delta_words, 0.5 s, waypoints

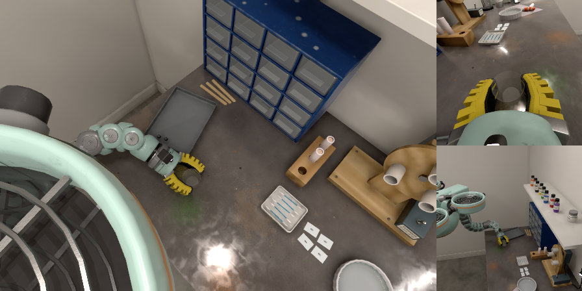R -42 662 205, 80 42 -43, -47 -1 -88, 41. Camera 699, 4 91 42, 100 -4 0

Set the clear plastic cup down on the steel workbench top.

R down 8 close 5
